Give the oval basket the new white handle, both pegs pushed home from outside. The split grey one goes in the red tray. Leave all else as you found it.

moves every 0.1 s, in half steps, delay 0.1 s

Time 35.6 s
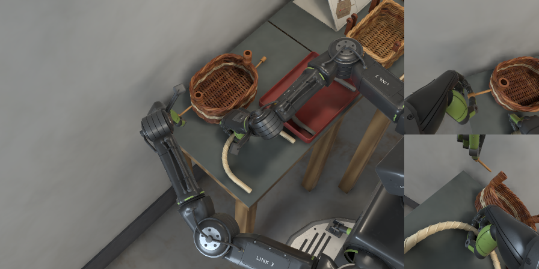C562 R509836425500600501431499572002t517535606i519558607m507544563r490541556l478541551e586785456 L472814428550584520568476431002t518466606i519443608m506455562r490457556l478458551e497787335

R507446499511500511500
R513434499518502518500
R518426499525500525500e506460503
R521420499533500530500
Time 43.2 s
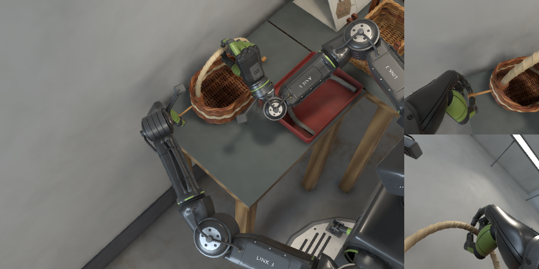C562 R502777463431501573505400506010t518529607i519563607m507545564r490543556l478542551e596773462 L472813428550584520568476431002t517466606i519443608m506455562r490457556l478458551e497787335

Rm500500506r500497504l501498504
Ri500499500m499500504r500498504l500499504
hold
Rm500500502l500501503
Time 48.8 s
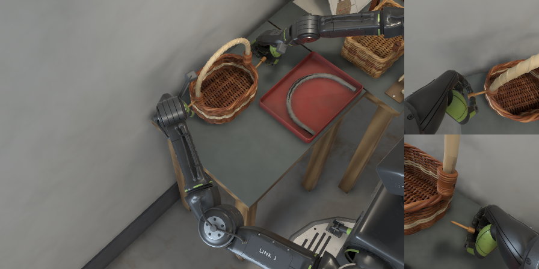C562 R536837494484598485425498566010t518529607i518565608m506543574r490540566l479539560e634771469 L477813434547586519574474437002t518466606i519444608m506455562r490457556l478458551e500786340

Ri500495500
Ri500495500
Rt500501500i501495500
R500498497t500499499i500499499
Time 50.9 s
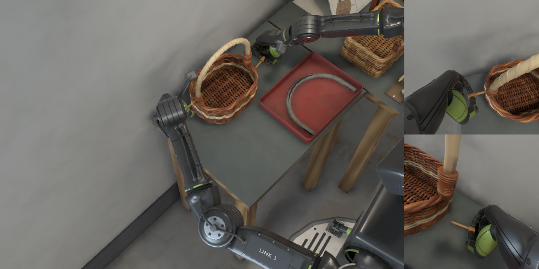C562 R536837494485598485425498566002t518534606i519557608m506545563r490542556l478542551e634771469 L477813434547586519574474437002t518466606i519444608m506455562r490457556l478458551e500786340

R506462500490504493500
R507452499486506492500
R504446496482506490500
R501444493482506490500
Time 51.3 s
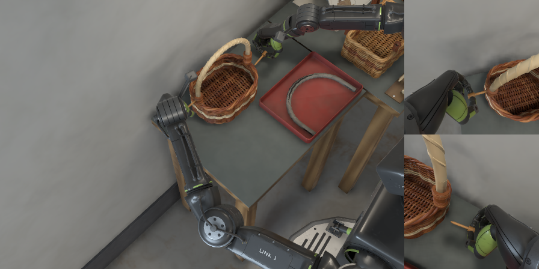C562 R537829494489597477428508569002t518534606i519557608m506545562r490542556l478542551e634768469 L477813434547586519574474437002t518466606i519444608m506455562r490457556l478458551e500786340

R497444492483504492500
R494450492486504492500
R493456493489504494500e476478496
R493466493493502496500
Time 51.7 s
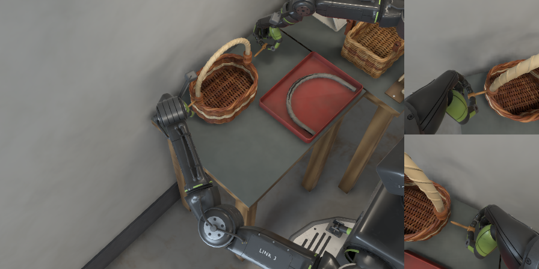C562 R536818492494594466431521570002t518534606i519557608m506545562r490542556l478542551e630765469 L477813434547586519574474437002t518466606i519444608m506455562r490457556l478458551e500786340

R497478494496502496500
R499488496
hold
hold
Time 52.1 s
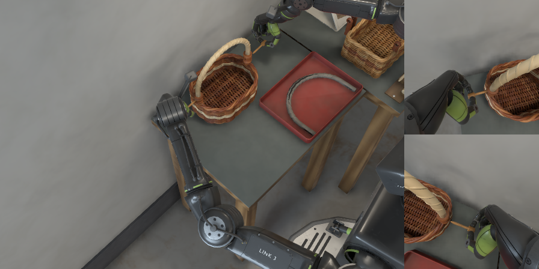C562 R536814492495593463433525570002t518534606i519557608m506545562r490542556l478542551e628762468 L477813434547586519574474437002t518466606i519444608m506455562r490457556l478458551e500786340

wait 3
R501496496500502500500
R500496494500504497500
R497496494501508496500
R496496493503508497500
R494496489503506497500
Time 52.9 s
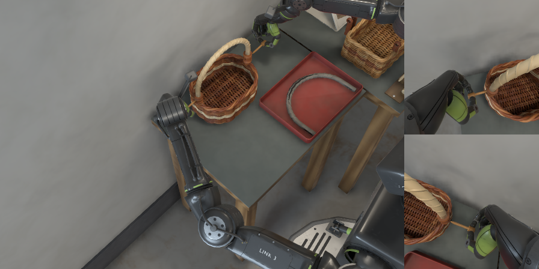C562 R535814491495593463436525572002t518534606i519557608m506545562r490542556l478542551e627761468 L477813434547586519574474437002t518466606i519444608m506455562r490457556l478458551e500786340

R493496487501504499500
R492496489
R492498489
R493498490
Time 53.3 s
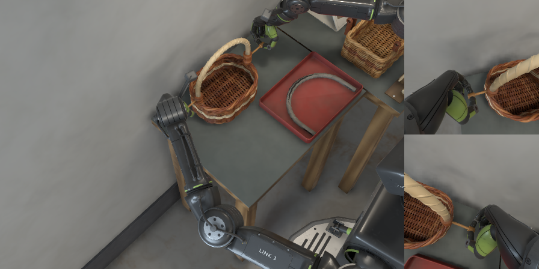C562 R534813490495593464438525574002t518534606i519557608m506545562r490542556l478542551e626760467 L477813434547586519574474437002t518466606i519444608m506455562r490457556l478458551e500786340

R494498492
R496496493
R497496494
hold
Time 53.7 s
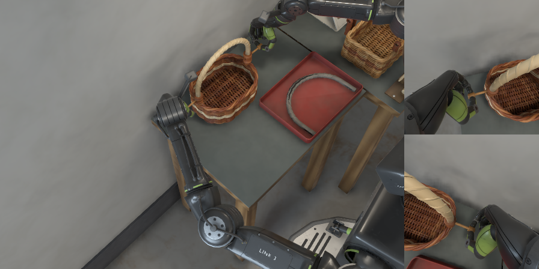C562 R532813488495593464438525574002t518534606i519557608m506545562r490542556l478542551e625760467 L477813434547586519574474437002t518466606i519444608m506455562r490457556l478458551e500786340

hold
R500498497
hold
hold
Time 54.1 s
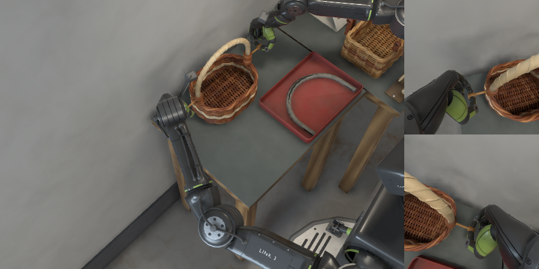C562 R532813488495593464438525574002t518534606i519557608m506545562r490542556l478542551e624760467 L477813434547586519574474437002t518466606i519444608m506455562r490457556l478458551e500786340

hold
R499496496 L501498499
R497496494 L504498501
R494498492t502504499r500501499 L507498504
R493498487 L510496507
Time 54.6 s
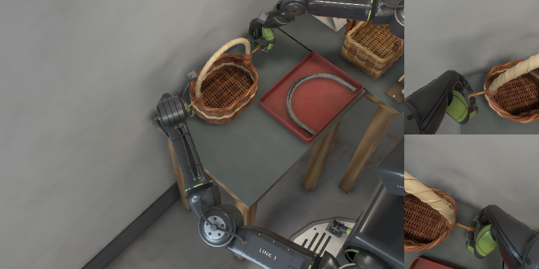C562 R531813488495593464438525574002t518534606i519557608m506545562r490542556l478542551e624760467 L478813435547586519574474437002t518466606i519444608m506455562r490457556l478458551e500786340

R490496484 L511496508
R487496484 L514496508
R484498484 L514498508
R486498483 L513498510
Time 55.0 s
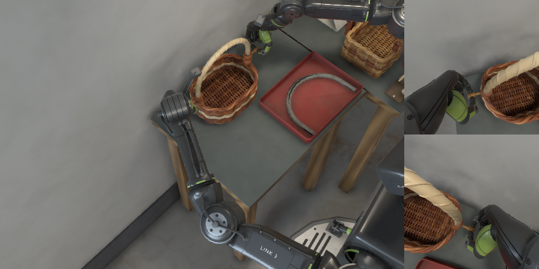C562 R529813485495593464438525574003t519534607i519557607m506545562r490543556l478542551e622760467 L480813437547586519574474437002t518466606i519444608m506455562r490457556l478458551e501785342

R489496486 L513498510
R492496489 L511496508
R493498490 L507496504
R494498492 L504498501
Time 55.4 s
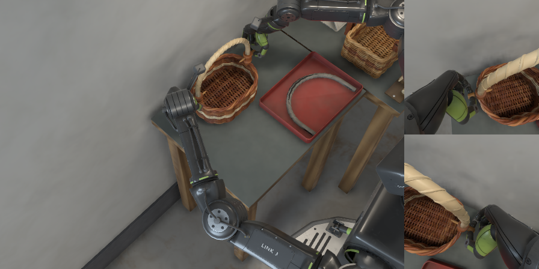C562 R526813483495593464438525574003t519534607i519557607m506545562r490543556l478542551e620759467 L483813440547586519574474437002t518466606i519444608m506455562r490457556l478458551e502785344

hold
hold
hold
hold
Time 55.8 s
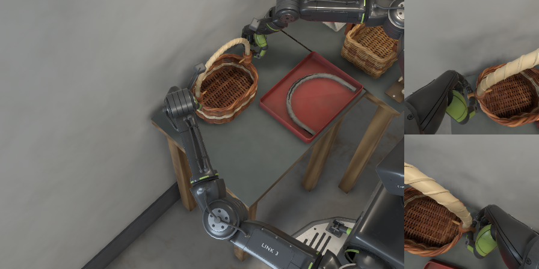C562 R526813482495593464438525574003t519534607i519557607m506545562r490543556l478542551e620759467 L483813440547586519574474438002t518466606i519444608m506455562r490457556l478458551e502785344

hold
Rt500502499i500498499 Lt500498499i500503499
Rt501500500i500499500 Lt500499500i500501500
Rt500498500i500502500 Lt500502500i500498500
Rt500495502i499504500 Lt500505501i500496499
Rt499493501i499508500m500499503r500499502l500499501 Lt500507499i499491499m500501503r500501502l500501501
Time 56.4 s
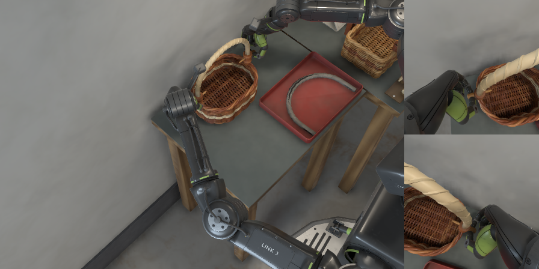C562 R526813482495593464438525574004t519533607i518558608m506545562r490543556l478542551e620759467 L483813440547586519574474437003t517467607i518443608m506455562r490457556l478458551e502785344

Ri499507500m500499506r500497503l501497503 Lt500506501i499492500m500501506r500500504l501503503
Rt499499499r500498506l501498505 Lt500501500i499495501r500501504l500501504
Ri500501500m500500506r500499504 Lm500500506r500502506l500501503
R503496500t499502499m500500506l500500502 L500496494m500500506r500502505l500501506
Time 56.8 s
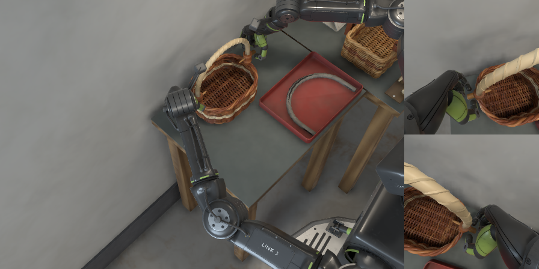C562 R526813482495593464438525574014t518526608i517566608m506544568r490540559l479539554e620759467 L483813440547586519574474437013t517473607i518434608m506456567r490458559l478460553e503785344

R506496503m500499505r500500502l500500502 L494496492i500501500r500501504
R513494507r500500502 L490494484
R523490511r500500502e513494501 L486490477m500500501r500500502
R534482511r500500502l500500502 L487482465
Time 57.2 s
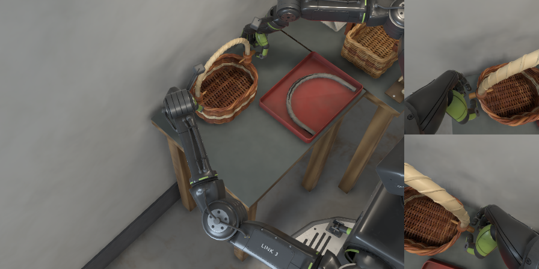C562 R527813483495593464438525574011t517528607i518566608m506543574r490540563l478539557e621759467 L482813439547586519574474437011t517472607i517434608m506456573r490460565l478461559e502785343

R547470507r500500502 L490472451
R559458500r500500502 L494460438m500500501
R569448493l501500501 L503448429
R569446490r500500501 L507446428
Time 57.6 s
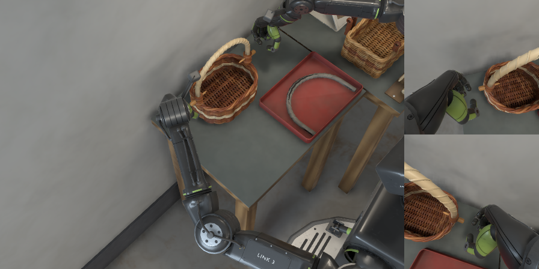C562 R537807485495593464438525575011t517529607i518566608m506543574r490540565l478539559e630758467 L479807429547586520574474438011t517472607i517435608m506456574r490460566l478461559e497785335

R562450489 L507450434
R549462490 L507460448
R533474493 L506474466e492488475
R518484496 L503486480
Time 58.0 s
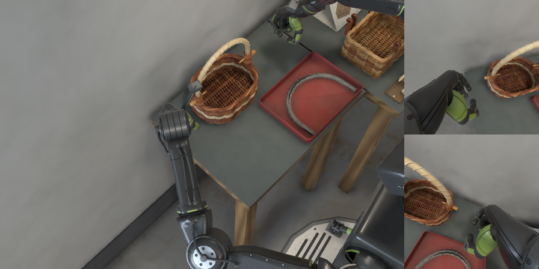C562 R550797483495593465438525575011t517529607i518566608m506543574r490540566l479539559e643758466 L481797416546586520574475438011t517472607i517435608m506456574r490460566l478461559e493784324

L500492492
hold
L500498497
hold
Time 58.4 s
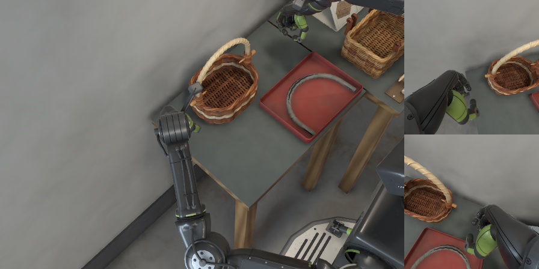C562 R552796483495593464438525574011t517529607i518566608m506543574r490540566l479539559e644758466 L481795414547586519574474438011t517472607i517435608m506456574r490460566l478461559e492783322

hold
hold
hold
hold
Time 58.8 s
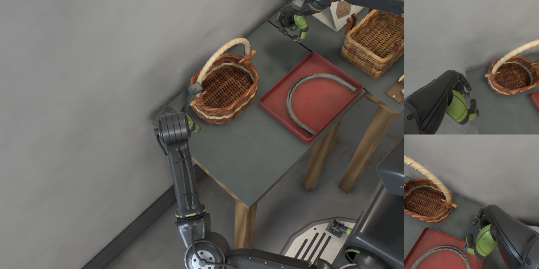C562 R552796483495593464438525574011t517529607i518566608m506543574r490540566l479539559e644758466 L481795413547586519574474437011t517472607i517435608m506456574r490460566l478461559e492783322

hold
hold
hold
hold
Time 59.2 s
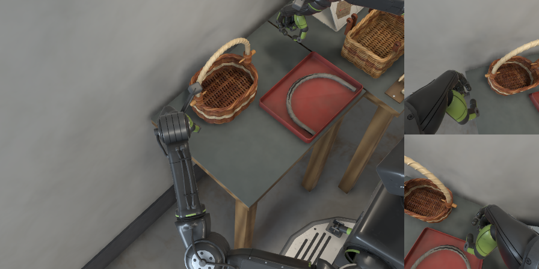C562 R552796483495593464438525574011t517529607i518566608m506543574r490540566l479539559e644758466 L481795413547586519574474437011t517472607i517435608m506456574r490460566l478461559e492783322

done
